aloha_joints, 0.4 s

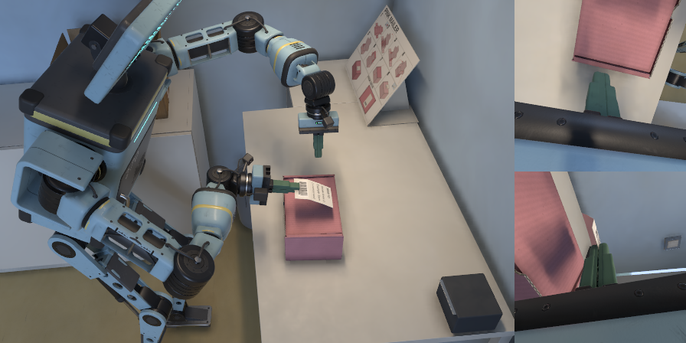R joints 84 17 -94 112 -22 -85 1, 527 25 191, 97 19 -15, 15 2 99, 0. L joints 120 37 -103 84 104 -70 -34, 574 179 189, 5 -23 -97, -98 -19 -1, 0. Torso joints 438. Base. Camera 657 -938 1172, -17 71 -69, 98 19 -5
[2.091, 0.640, -1.796, 1.472, 1.811, -1.225, -0.600, 0.00, 1.459, 0.302, -1.645, 1.960, -0.388, -1.486, 0.017, 0.00, 0.438, 0.000, 0.000, 0.000]

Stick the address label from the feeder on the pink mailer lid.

[2.093, 0.646, -1.796, 1.481, 1.809, -1.223, -0.596, 0.00, 1.459, 0.300, -1.645, 1.963, -0.390, -1.492, 0.015, 0.00, 0.438, -0.001, 0.000, -0.005]
